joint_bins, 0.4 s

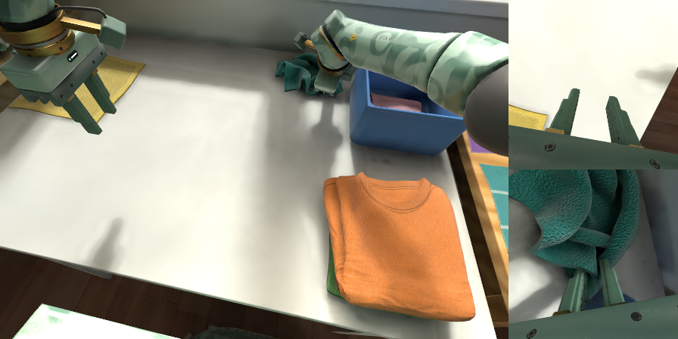R joints 105 -2 -115 41 -124 66 -37, 778 -74 32, 55 -15 -82, 80 -21 57, 18. L joints 139 69 -115 124 137 -108 -3, 444 314 161, -1 0 -100, -100 0 1, 36. Torso joints 171. Base. Head 12 57. Camera 214 14 448, 53 11 -84, 20 -98 0

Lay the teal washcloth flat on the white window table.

128 127 128 127 129 128 127 21 128 128 128 128 128 128 128 84 128 128 128 128 128 128
